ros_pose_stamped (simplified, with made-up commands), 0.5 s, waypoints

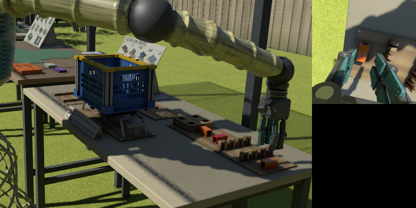R 853 -622 94, 0 -1 -100, 3 100 -1, 40. Base. Camera -112 -1554 562, 48 83 -27, 87 -49 5
pose: {position: {x: 0.8529, y: -0.6224, z: 0.0942}, orientation: {x: 0.015, y: 1.000, z: -0.005, w: 0.000}}
gripper: {position: 0.0401}
base: {forward: 0.0000, left: 0.0000, turn_left: 0.000}

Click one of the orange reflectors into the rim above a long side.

pose: {position: {x: 0.8547, y: -0.6262, z: 0.0307}, orientation: {x: 0.069, y: 0.998, z: -0.008, w: -0.001}}
